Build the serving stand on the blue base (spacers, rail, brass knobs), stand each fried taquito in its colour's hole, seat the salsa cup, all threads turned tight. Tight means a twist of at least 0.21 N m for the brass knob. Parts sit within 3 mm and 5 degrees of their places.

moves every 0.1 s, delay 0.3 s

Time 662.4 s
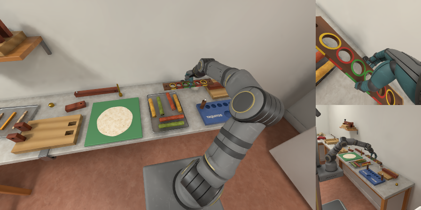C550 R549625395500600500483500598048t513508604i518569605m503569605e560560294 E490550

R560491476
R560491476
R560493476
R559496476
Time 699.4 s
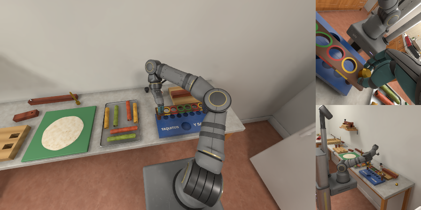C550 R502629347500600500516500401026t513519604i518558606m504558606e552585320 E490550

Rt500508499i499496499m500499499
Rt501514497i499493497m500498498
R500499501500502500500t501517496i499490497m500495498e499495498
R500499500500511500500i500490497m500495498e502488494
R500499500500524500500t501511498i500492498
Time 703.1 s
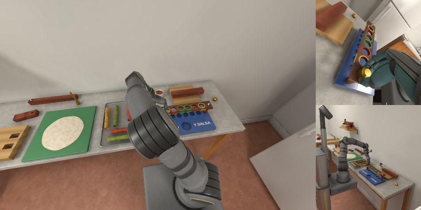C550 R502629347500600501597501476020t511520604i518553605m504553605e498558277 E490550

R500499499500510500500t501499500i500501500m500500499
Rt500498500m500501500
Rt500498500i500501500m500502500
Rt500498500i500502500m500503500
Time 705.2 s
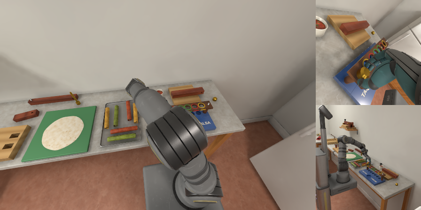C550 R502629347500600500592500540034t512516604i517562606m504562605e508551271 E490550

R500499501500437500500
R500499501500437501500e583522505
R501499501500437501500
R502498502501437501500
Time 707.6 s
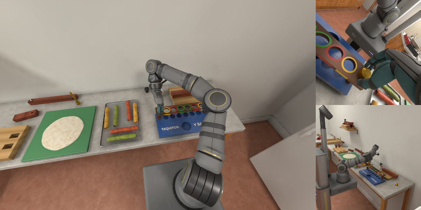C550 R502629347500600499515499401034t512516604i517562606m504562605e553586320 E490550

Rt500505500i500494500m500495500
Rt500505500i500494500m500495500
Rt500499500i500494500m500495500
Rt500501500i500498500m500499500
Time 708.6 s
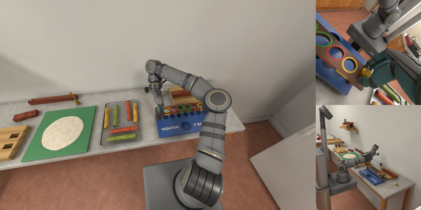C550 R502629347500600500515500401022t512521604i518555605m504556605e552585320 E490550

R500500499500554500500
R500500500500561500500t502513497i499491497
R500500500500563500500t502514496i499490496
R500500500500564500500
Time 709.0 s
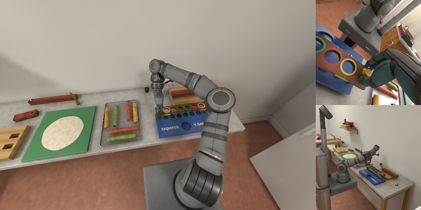C550 R502629347500600500491500400021t512522604i518554606m503555605e555582317 E490550

R500500500500564501500
R500500501500564501500
R500500501500564501500
R500499502500564500500
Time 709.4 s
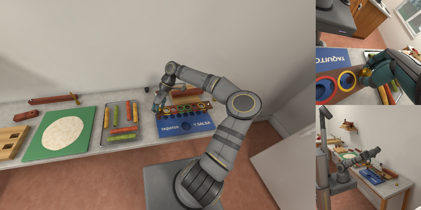C550 R501629346501600500424501435020t512522604i518554605m503555605e567575305 E490550

R500499502500564500500
R501499502501564500500
R502500502501562499500
R502501502500555499500e447475459
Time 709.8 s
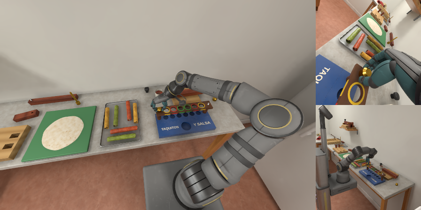C550 R501629346500600499400500510020t513523604i518554605m503556605e570561285 E490550

R502501501500547500500
R502501501500542500500e470493481
R503501500500539500500
R503501500500537499500
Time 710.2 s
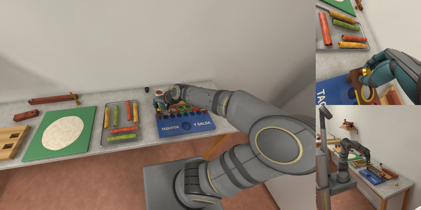C550 R501629347500600500435500576020t513523604i518555605m503556605e553548266 E490550

R503500501500536499500t499511497i499488497m500493498
R503500501500539499500
R503500501500548499500
R504501500500556498500
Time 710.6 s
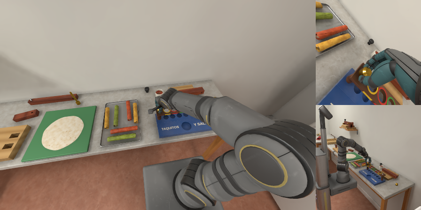C550 R501629347499600500480500598020t514524604i518556605m503556605e544546261 E490550

R504501500500562498500
R504501499500564498500e433506515
R504500498500565498500e420515508
R503498498501566498500t498514496m501496498e417524506
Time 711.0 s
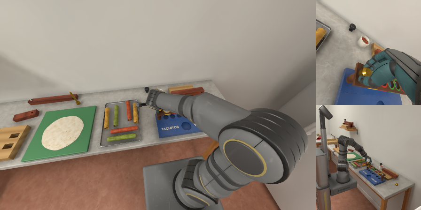C550 R501629347498600499535501594020t514523604i518555605m503555605e537545266 E490550

R502498498501566498500
R501499498500564499500e446533526
R501499498499564500500
R501499498499561500500i500491497m500497499
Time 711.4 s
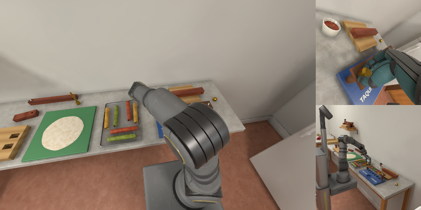C550 R502629347499600500591501540020t514521604i518553605m503554605e512550270 E490550

R500499497498550500500e485523531
R500499497498536500500t500509498i499495498m500497499
R500499498499520500500t501502500i499499500m500499500
Rt501499500i499501500m500501500
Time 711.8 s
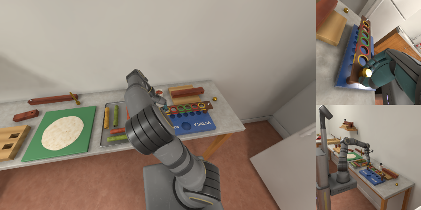C550 R502630347500600502593501463020t512522604i518553605m504555605e495561281 E490550

R499499498499502500500t501499500i500502500
Rt501499500i500502500m500502500
Rt500498500i500502500m500503500
Rt500496500i500507500m500505500
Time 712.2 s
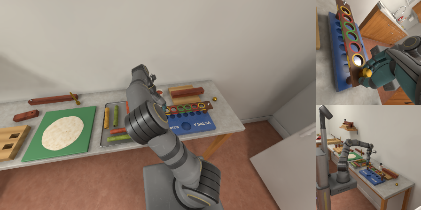C550 R502630347500600501576500434022t512520604i518554605m504555605e493566287 E490550

Rt500496500i500507500
Rt500498500i500505500m500503500
Rt501500500i500501500m500502500
Rt500501500
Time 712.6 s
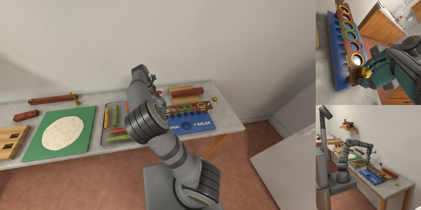C550 R502630347500600500575500434028t512518604i518558605m504559605e493566287 E490550

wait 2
R501499500500489500500
R501499500500476500500
R501500500500459500500e510481474
R501500500500447500500
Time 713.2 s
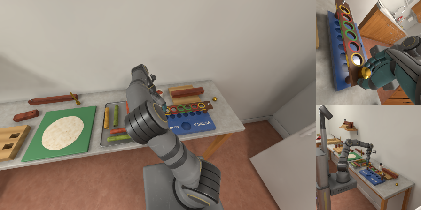C550 R502630347500600500576500434033t512516604i518562605m504562605e493566287 E490550

R501500500500439500500
R501499500500436500500e541467466
R501499501500436500500
R501499501500436500500
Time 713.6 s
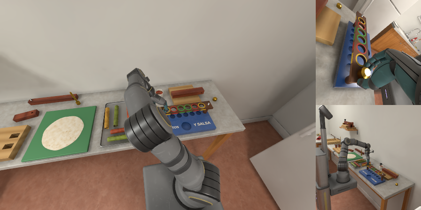C550 R502630347500600500596500472033t512516604i518562605m504562605e496560279 E490550

R501500501500437500500
R500501501500437500500e595488505
R500502501500437501500
R500500501500436501500e591512506
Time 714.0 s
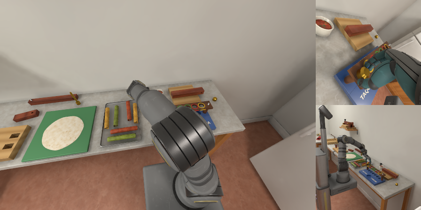C550 R502629347500600500587500549033t512516604i518562605m504562605e513549269 E490550

R500499501500436501500
R501498501500437500500
R501499501501437500500
R501499501500436500500
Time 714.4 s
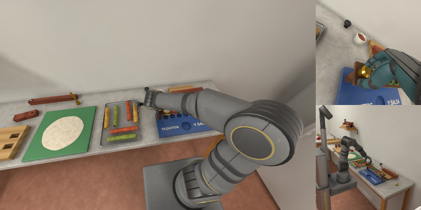C550 R501630347500600499525501597033t512516604i518562605m504562605e547547271 E490550

R501500502500436500500
R501501501499436500500
R500501501500436500500
R500500500500435501500e506567550
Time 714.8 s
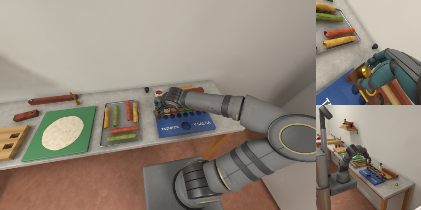C550 R501629347500600500449500586033t512516604i518562605m504562605e575562277 E490550

R499500500500435501500
R500500500500435500500
R500500501500436500500e466524548
R500500501500436500500
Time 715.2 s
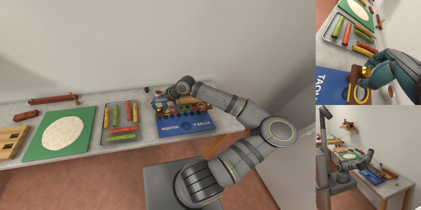C550 R501629347500600500403500524033t512516604i518562605m504562605e587589293 E490550

R500500501500436500500
R500499500501436499500e453487531
R500498500501436499500e451469522
R500498500501438499500e452458513
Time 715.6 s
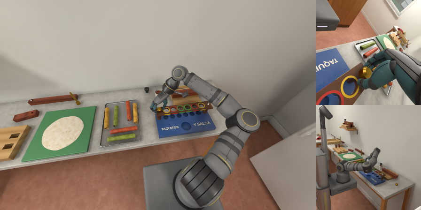C550 R501630347500600499415499447033t512516604i518562605m504562605e577601310 E490550

R500498501500447500500e460462505
R501498501500460500500e470471501
R501498501500477500500
hold
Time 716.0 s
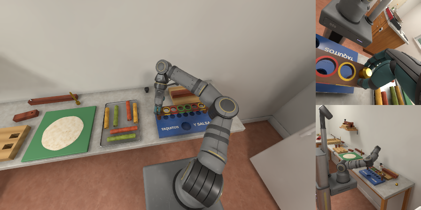C550 R501630347500600500479500402033t512516604i518562605m504562605e560593320 E490550

hold
Rt500503500i500497500m500498500
Rt500505500i500495500m500495500
Ri500495500
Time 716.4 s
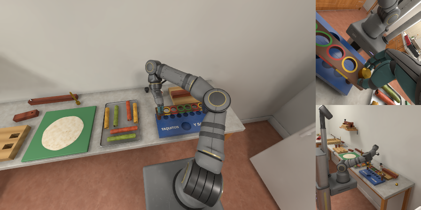C550 R502629347500600499515499401033t512516604i518562605m504562605e552586320 E490550

Rt500504500i500495500m500495500
Rt500499500i500495500m500495500
Ri500494500m500495500
Rt500502500i500498500m499500500
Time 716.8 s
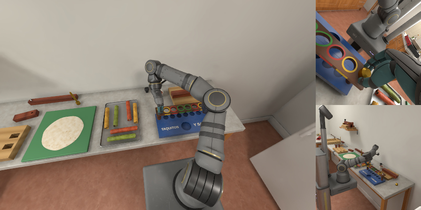C550 R502629347500600500515500401026t513520604i518558605m504558605e552586320 E490550

Rt501510498i499496498m500499499
Rt501515496i499493497m500498498
R500500500500499500500t501516496i499491497m500496498
R500500500500501500500i500490497m500495498
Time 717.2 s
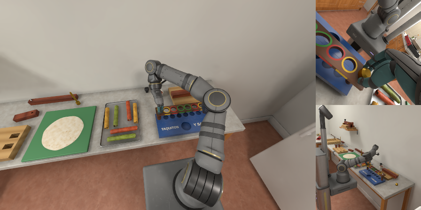C550 R502629347500600500515500401023t512519604i518554606m503555606e552586320 E490550

R500500499500510500500e503490494
R500500499500523500500
R500500499501540500500
R500500499501554500500
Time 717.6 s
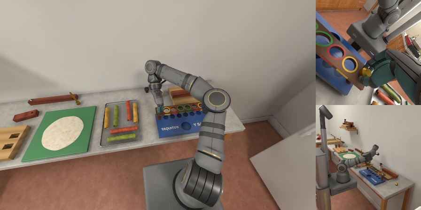C550 R502629347501600500515500401020t513522604i518554605m503555605e552586320 E490550

R500500500500562500500
R500500500500564501500
R500500500500564501500
R500500500500564501500
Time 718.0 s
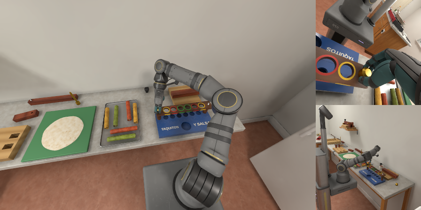C550 R501629347501600501464501407020t512522604i518554605m503555605e558581315 E490550

R500500501500564501500
R500500501500563500500
R500500501500563500500
R500499501500564500500
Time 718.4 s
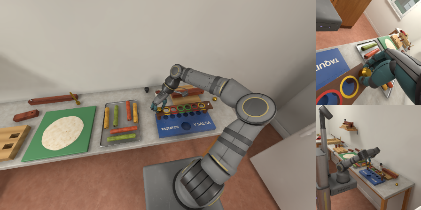C550 R501629347500600500408500461020t512522604i518554605m503555605e570572301 E490550

R501499501501564500500
R501500501501563500500
R501501501500555500500e446474459
R501502501500547500500e456485472
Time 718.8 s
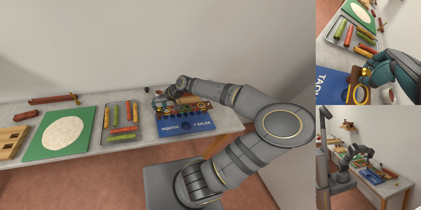C550 R501629347500600499408500539020t512523604i519554605m503556605e568558280 E490550

R502501500499541500500e468492482
R502501500500538499500
R502501500500536499500
R502501501500535499500i498488496m501494498
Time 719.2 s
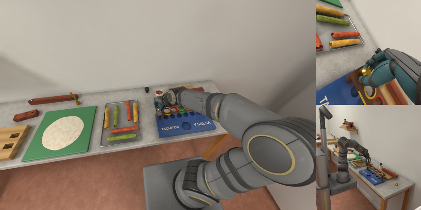C550 R501629347499600500452500588020t512523604i519555605m503556605e549547264 E490550

R502500501500537499500
R502501501500546499500
R502501501500556498500
R503501500500562498500
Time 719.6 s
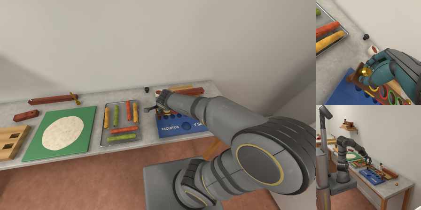C550 R501630347499600499495501600020t513524604i518555605m504556605e543546262 E490550

R503501500500564498500e435507515
R503500499500564498500e421515508
R502498499501565498500i499490497m500496499
R501498499501566498500
